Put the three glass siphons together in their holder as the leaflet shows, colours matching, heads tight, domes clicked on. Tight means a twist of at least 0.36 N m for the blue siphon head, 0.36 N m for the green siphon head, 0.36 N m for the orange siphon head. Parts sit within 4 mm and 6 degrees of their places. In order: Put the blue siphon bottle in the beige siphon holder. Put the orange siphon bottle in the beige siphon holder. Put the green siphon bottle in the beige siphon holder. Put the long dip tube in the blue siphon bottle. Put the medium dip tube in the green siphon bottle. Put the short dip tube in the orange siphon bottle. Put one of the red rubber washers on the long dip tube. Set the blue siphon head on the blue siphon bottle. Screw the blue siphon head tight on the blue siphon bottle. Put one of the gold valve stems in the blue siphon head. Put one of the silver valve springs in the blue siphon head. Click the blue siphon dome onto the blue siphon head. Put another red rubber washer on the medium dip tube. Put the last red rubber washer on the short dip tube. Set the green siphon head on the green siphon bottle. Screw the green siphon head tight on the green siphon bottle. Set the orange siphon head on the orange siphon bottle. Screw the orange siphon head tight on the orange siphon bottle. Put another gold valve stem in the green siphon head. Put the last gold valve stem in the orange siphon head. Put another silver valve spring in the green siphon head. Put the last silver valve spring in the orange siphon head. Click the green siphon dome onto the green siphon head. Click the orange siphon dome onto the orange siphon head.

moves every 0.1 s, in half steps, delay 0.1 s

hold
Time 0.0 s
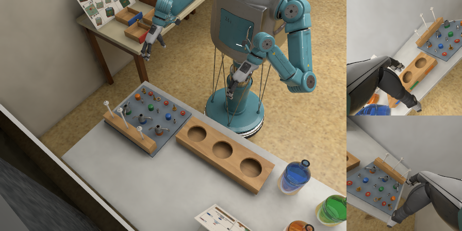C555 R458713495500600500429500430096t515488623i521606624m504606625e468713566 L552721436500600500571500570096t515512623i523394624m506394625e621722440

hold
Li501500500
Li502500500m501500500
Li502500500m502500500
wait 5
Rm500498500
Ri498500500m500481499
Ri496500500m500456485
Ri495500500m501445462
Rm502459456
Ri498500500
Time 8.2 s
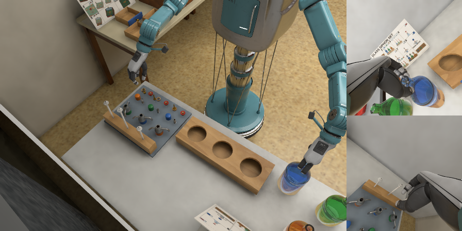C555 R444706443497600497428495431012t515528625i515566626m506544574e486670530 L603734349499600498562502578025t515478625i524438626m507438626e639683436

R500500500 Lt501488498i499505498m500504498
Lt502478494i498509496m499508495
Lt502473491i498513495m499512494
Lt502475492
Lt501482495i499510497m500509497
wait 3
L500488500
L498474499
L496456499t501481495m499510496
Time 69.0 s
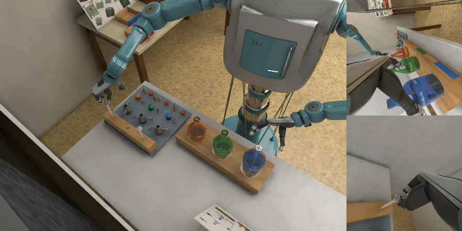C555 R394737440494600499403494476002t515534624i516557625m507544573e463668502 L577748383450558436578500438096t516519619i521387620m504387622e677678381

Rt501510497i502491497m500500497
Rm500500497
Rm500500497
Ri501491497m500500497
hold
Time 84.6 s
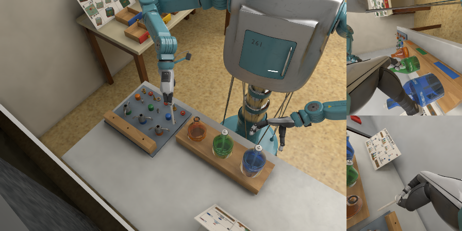C555 R485702410500600494499494400002t515534624i516556625m507545562e460656506 L577748383450558436578500438096t516519619i521387620m504387622e677678381

R590468508500462500500e496490485
R589470507500466500500
R580476506501472498500
R558490505501482498500
R532504503
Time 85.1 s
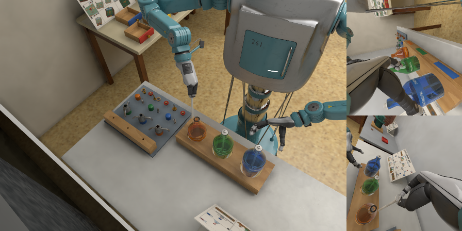C555 R504696412501600494523494403002t515534624i516556625m507545562e460655500 L577748383450558436578500438096t516519619i521387620m504387622e677678381

R513510502500498500500
R504506501498498499500
hold
R500500500501500498500
hold
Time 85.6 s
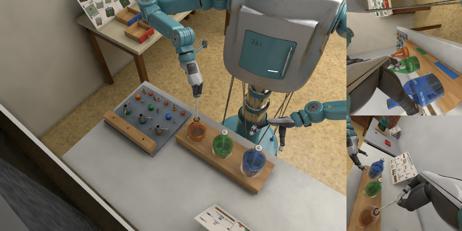C555 R505698412502600494524494403002t515534624i516556625m507545562e460656500 L577748383450558436578500438096t516519619i521387620m504387622e677678381

hold
R499512502
R499522504
R499526504
R500522500
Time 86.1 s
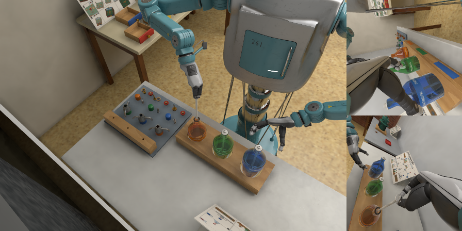C555 R505701413502600494524494403002t515534624i516556625m507545562e460657501 L577748383450558436578500438096t516519619i521387620m504387622e677678381

hold
R500504500
Rt502509498
hold
hold
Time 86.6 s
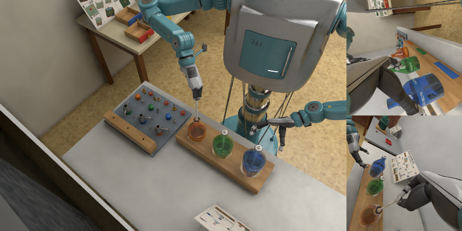C555 R505703413502600494524494403002t515534624i516556625m507545562e460658501 L577748383450558436578500438096t516519619i521387620m504387622e677678381

R500520500
R498542499
R498568499
R498586499
R500598500
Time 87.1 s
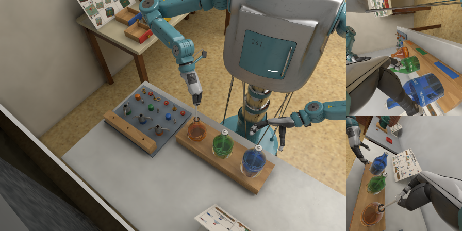C555 R505718412502600494524494403002t515534624i516556625m507545562e461663501 L577748383450558436578500438096t516519619i521387620m504387622e677678381

R500596500499500502500
R500576500e507526493
R500556500
R498536499
R502528501
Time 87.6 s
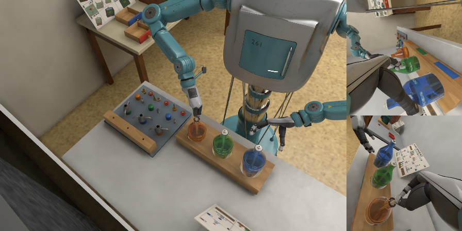C555 R505734412501600494524494403002t515534624i516556625m507545562e463670500 L577748383450558436578500438096t516519619i521387620m504387622e677678381

R500524500
R500524500
R500522500
R500518500
R500512500
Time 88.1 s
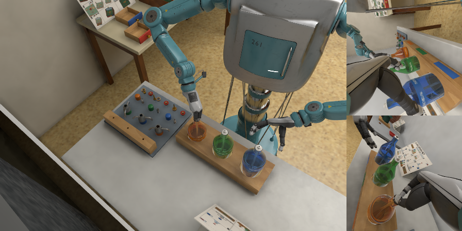C555 R505740412501600494524494403002t515534624i516556625m507545562e464673499 L577748383450558436578500438096t516519619i521387620m504387622e677678381

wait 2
Rt501507498i501493498
Rt500502499i500498499
Rt500499500i500501500
Rt500498500i500501500
Rt500498500i500502500
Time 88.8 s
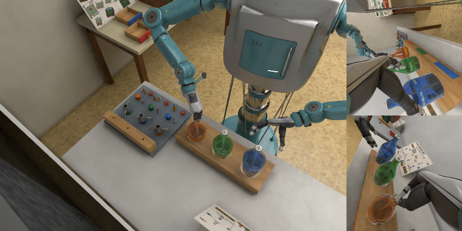C555 R505740412501600494524494403003t515533624i516558625m507545562e464673499 L577748383450558436578500438096t516519619i521387620m504387622e677678381

Rt500497500i499502500
Rt500496500i499503500
hold
hold
Ri500502500m500500501
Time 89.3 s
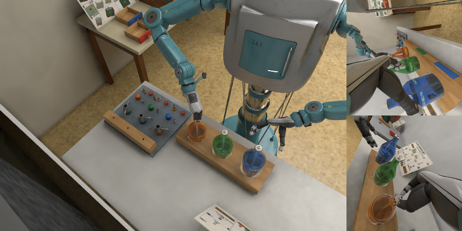C555 R505740412501600494524494403010t515529624i515561625m507545562e464673499 L577748383450558436578500438096t516519619i521387620m504387622e677678381

Rt501501500i500502500m500499505
Ri500502500m500497506
Rm500500505
Ri500501500m500500503
Rm500500502
Rm500500502
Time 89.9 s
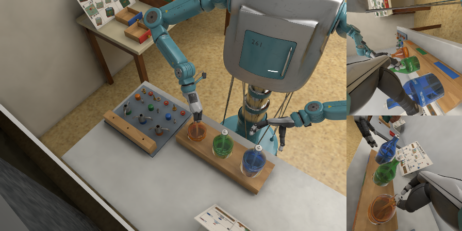C555 R505740412501600494524494403009t515530624i516564625m507543570e464673499 L577748383450558436578500438096t516519619i521387620m504387622e677678381

R500490500m500500502
R500474500m500500502
R495462506500502500500t500493500i500507500m500500502
R490462517500506500500t500489500i500510500m499500502
R478478541501512498500m499500502
R465500566501520498500m500500502
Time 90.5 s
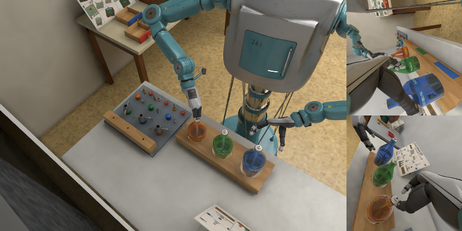C555 R503733416501600494520494402022t515521624i516573625m506543573e463668505 L577748383449558436578500438096t516519619i521387620m504387622e677678381

R459520584503528500500
R458538588503534500500
R462552583502538501500
R467564577502538501500
R471574571503538500500
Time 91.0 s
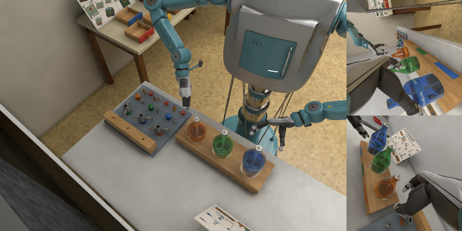C555 R493742436500600495493495400025t515519624i516574625m507543574e465663522 L577748383449558436578500438096t516519619i521387620m504387622e677678381

R473582564503538500500
R479590554500534500500
R485594538500528500500
R490582525502522501500e512548487
R496560512502512501500
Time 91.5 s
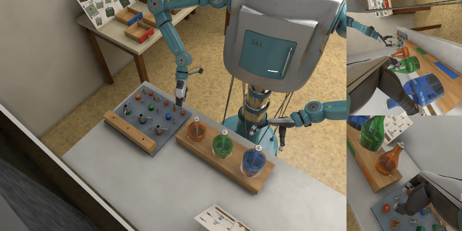C555 R487764450499600496464496407025t515519624i516574625m507543574e469672524 L577748383450558436578500438096t516519619i521387620m504387622e677678381

R498536503500506500500
R502516501
R500504500
hold
hold
R500516500
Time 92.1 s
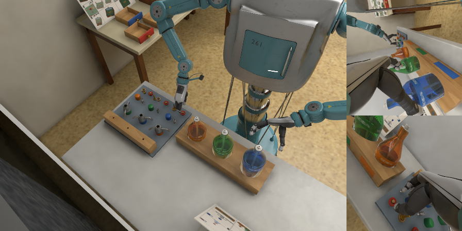C555 R487771451499600497460497409025t515519624i516574625m507543574e470675522 L577748383450558436578500438096t516519619i521387620m504387622e677678381

R500534500
R500546500500498503500
R498546499
R500538500500500500500
R500524500
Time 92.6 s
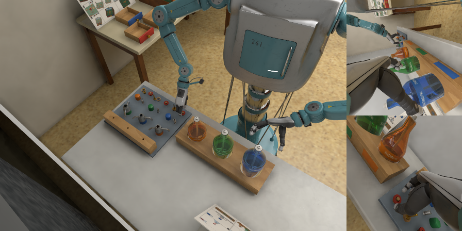C555 R487780451498600497461496408025t515519624i516574625m507543574e473682520 L577748383450558436578500438096t516519619i521387620m504387622e677678381

R500512500
hold
hold
Rt500502500i500498500
Rt500505500i500496500
hold
